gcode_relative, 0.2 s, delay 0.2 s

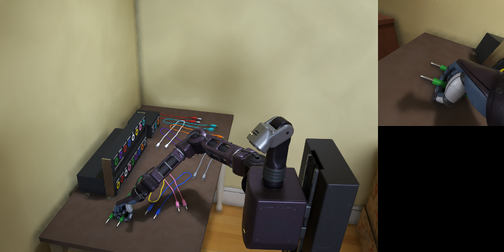R 585 -213 -2, 12 42 -90, 96 -28 0, 4, tips 14 25 90, 15 48 91, 5 37 61, -8 34 54, -18 33 49. Base. Camera 280 886 1054, 3 -88 -48, -100 -4 1

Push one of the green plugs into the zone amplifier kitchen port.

G91 G1 X0.1 Y-0.2 Z5.1 A0.0 B0.0 C0.0 S0.0
M100 (thumb) 0.5 1.4 -0.2
M100 (index) 0.2 -1.0 -0.1
M100 (middle) 0.0 0.0 -1.5
M100 (ring) 0.0 0.0 -1.0
M100 (little) -0.3 0.0 -1.0
